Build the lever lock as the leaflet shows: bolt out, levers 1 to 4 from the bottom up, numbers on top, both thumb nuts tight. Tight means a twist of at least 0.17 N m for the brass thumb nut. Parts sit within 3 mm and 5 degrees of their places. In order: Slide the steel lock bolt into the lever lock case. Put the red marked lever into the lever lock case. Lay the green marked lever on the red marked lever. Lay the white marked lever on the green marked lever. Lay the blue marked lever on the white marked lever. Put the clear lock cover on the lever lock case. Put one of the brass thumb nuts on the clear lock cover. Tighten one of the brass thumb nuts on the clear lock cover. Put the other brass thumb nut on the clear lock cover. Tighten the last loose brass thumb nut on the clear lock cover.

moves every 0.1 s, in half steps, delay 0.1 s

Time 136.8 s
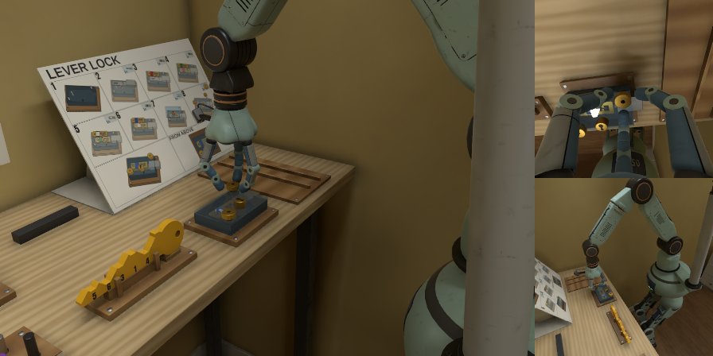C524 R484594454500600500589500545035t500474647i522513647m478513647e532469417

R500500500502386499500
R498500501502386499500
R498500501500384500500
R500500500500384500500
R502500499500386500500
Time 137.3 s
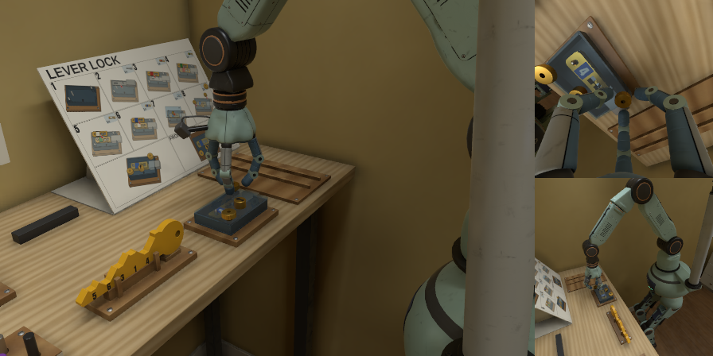C524 R483594454500600500501500600035t500474647i522513647m478513647e532469417

R500500500500386500500
R500500500500388500500
R500500500500386500500
R500500500501386502500
R500502500501386502500
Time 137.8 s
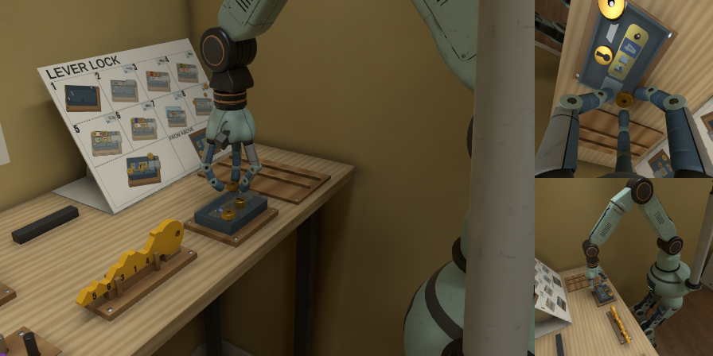C524 R484594454500600500412500548035t500474647i522513647m478513647e532469417

R500502500502388499500
R500502500502408499500
R500502500500430500500
R500500500500462500500
R500500500500488500500
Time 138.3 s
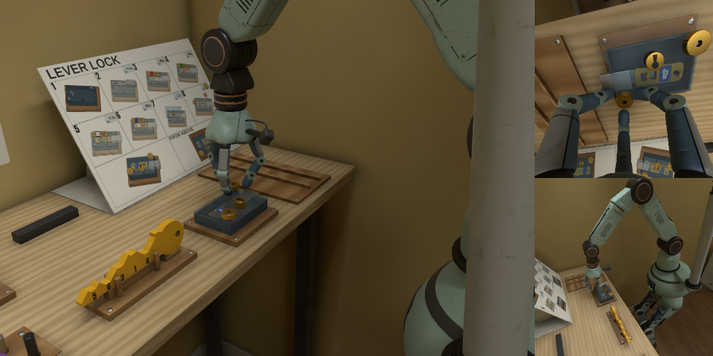C524 R484595454500600500406500467035t500474647i522513647m478513647e532469418

hold
hold
hold
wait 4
R500502500500504500500t500513500i489493500m510494500
R499502498500512500500
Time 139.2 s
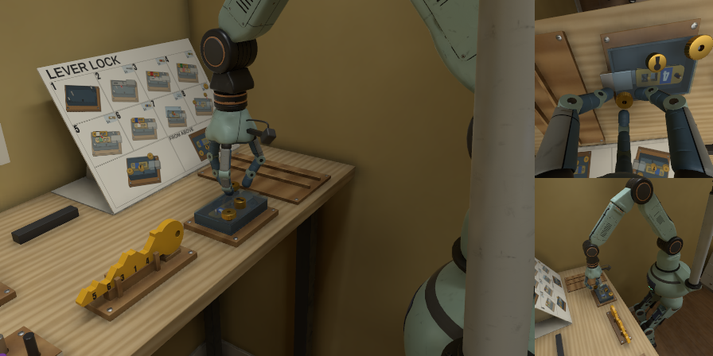C524 R484595454500600500406500465035t500475647i522513647m478513647e532469418

R499500498500532500500t500504499i497498499m503498499
R500500500500556500500t500507495i490494494m509495495
R500500500500584500500t500516491i480489487m518489488
R500500500500606500500t500522488i473485482m525485483
R500498500498612501500t500522488i472485481m525484482
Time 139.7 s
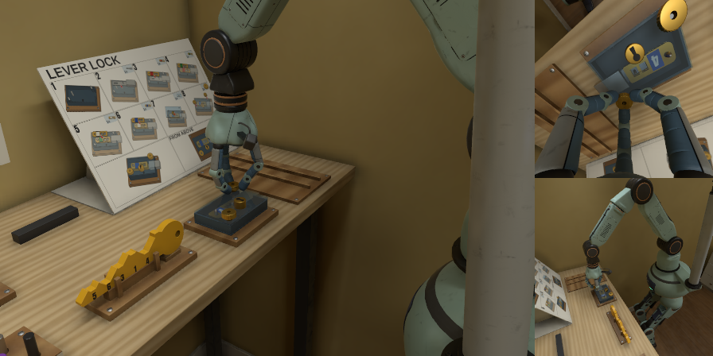C524 R484595454500600500402500517019t500483646i516508646m485509646e532469417

R498498501498614501500i472486481
R498498501500616500500
R500498500500616500500m524484483
R500498500498616501500
R499498502498616501500
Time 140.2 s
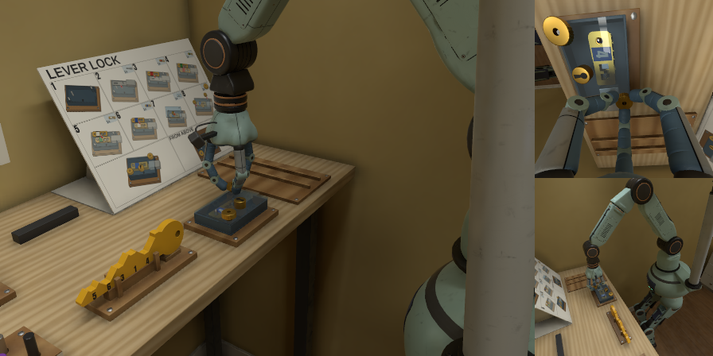C524 R484595453500600500470500595018t500483646i516508646m486509645e531469417

R499498502500606500500
R500498500500594500500
R501498502500580500500i472487481m524483483
R501498502500568500500t500519489i474489483m521484485
R501498502500554500500t500517491i477492487m517486489
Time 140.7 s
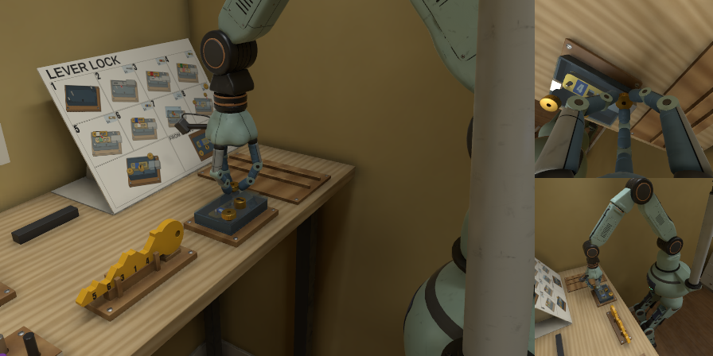C524 R484595454500600500556500583018t500483646i516507646m486509645e531469418

R501498502500544500500t500519490i475490485m520484487
R501498502500538500500t500521488i472489482m522483484
R501498502500534500500t500522487i471488481m523482482
R501498502500532500500
R501498502500532500500i471489481
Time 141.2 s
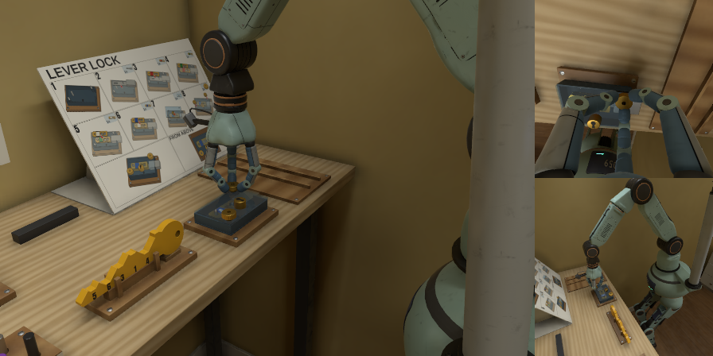C524 R484595454500600500583500555018t500483646i516507646m486509646e531469418

R501498502500532500500m523481483
R501498502500530500500
R501498502500522500500
R501498502500514500500i470491481m522479483
R501498502500512500500
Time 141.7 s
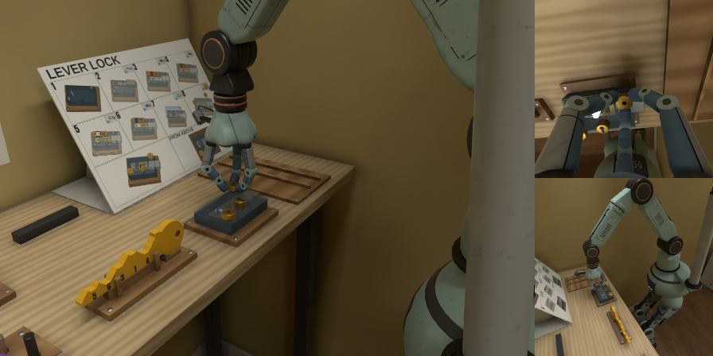C524 R483595453500600500594500533018t500483646i516506646m487511645e531470418

R501498502500512500500m521478482
R501498502500510500500
R501498502500510500500
R501498502500512500500i469492481m521477482
R501498502500512500500
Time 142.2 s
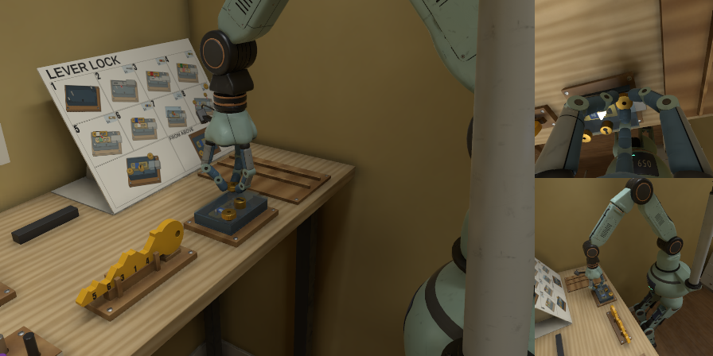C524 R483595454500600500597500523018t500483646i516506646m486510646e531470418

R501498502500510500500
R501498502500510500500t501522488i468493481m520476482
R501498502500512500500
R501498502500512500500
R502498501500512500500
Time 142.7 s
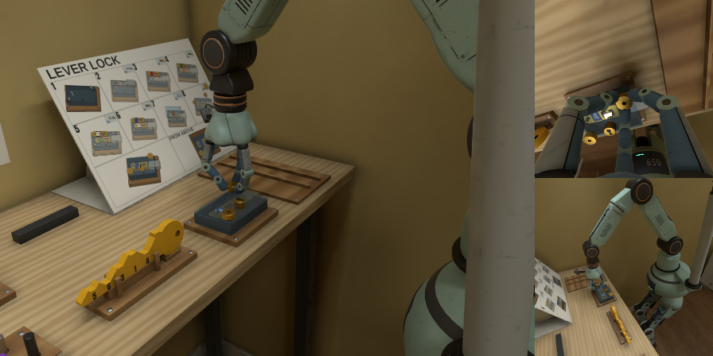C524 R483595454500600500599500513018t500483646i516507646m486510646e531470418

R500500500500498500500t501522488i468494481m520475482
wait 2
Rt501522488m520475481
hold
Rt501517491i476491486m519482486
Rt500506498i491498497m506493497
R500498500t500499500i501501500m499501500
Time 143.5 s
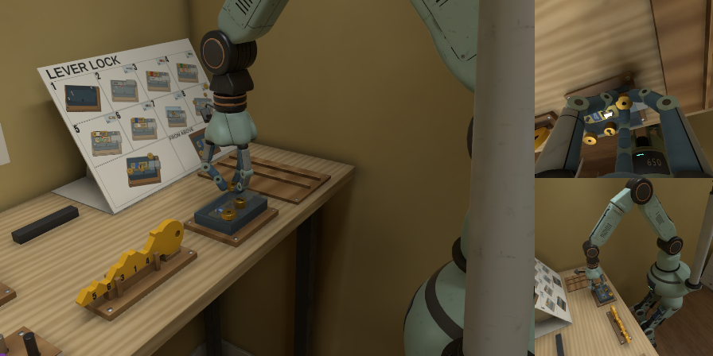C524 R483595454500600500599500514018t500483646i516507646m486510646e531470418

Rt500497500i502502500m497501500
Rt500495499i503503499m495502499
Rt500483500i514510500m484507500
Rt500474500i522515500m476512500
Rt500479500i518512500m481510500
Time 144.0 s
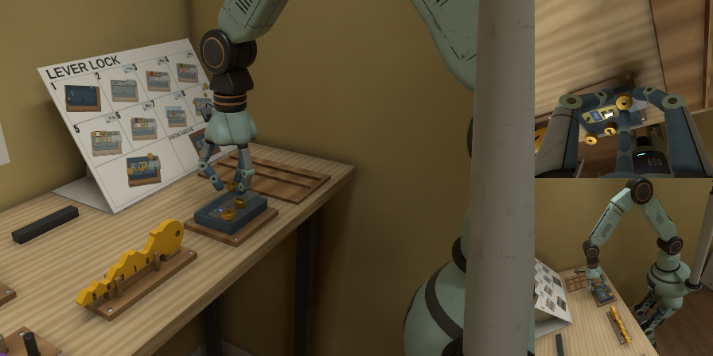C524 R483595454500600500599500513041t500471646i525513646m476515646e531469418

Rt500489500m489506500
hold
hold
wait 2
R500498500
R500494500
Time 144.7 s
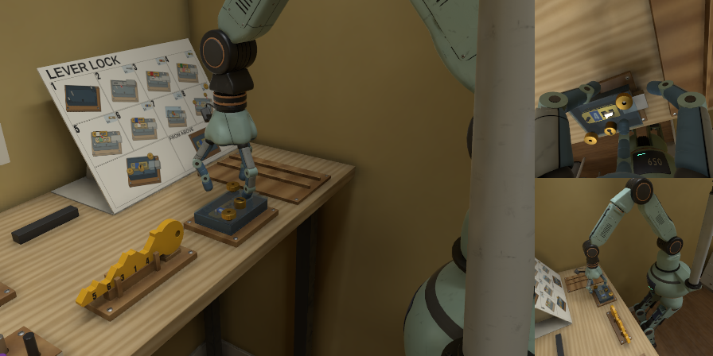C524 R483595454500600500599500513075t500455646i539522646m461523646e531469418

R500480500
R500462500
R502436499501500502500
R503414497503500503500
R507404494510500514500
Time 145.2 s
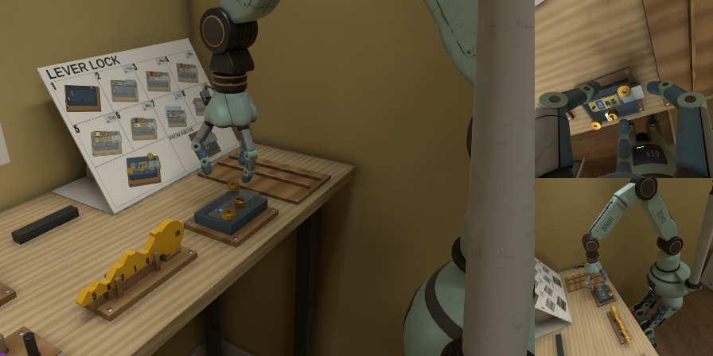C524 R484584454499600500599501513075t500455646i539522646m461523646e535466414

R510408491519500523500
R512418492522500527500
R510426493522500527500
R512430490523500529500
R519436486521500529500
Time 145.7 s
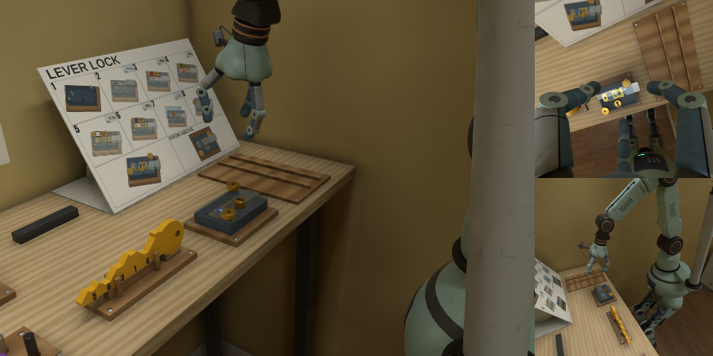C524 R485561452476595519597521515075t500455646i539522646m461523646e555453399

R534452475521500527500
R544470466519502523500
R539492470513500517500
R527508479507500510500
R512510490503500503500
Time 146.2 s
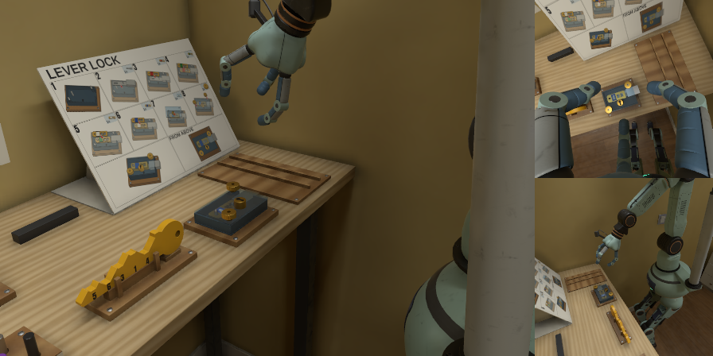C524 R494552445457583534590538520075t500455646i539522646m461523646e577448383

hold
R500502500
hold
hold
hold
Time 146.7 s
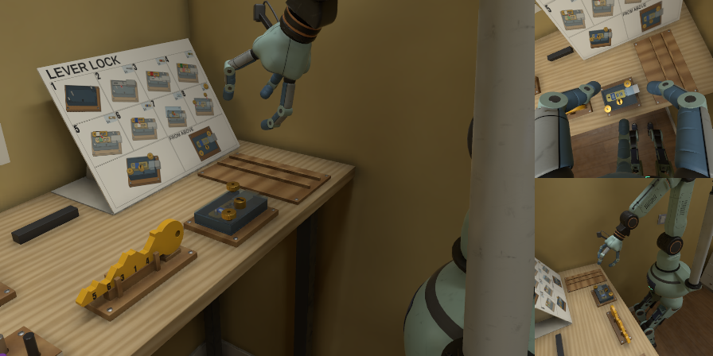C524 R495553444456583535590539521075t500455646i539522646m461523646e578448382

hold
hold
hold
hold
hold
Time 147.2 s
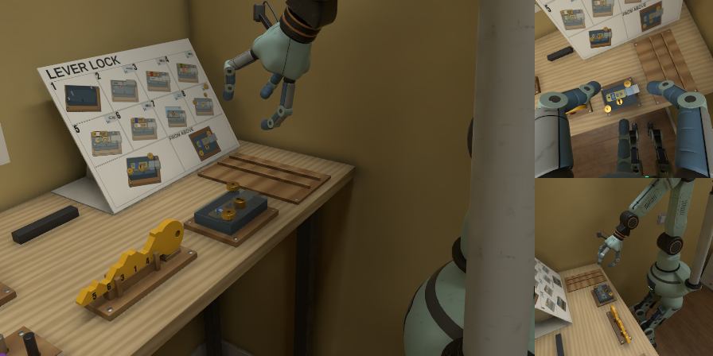C524 R495553444456583535590539521075t500455646i539522646m461523646e578448382

done
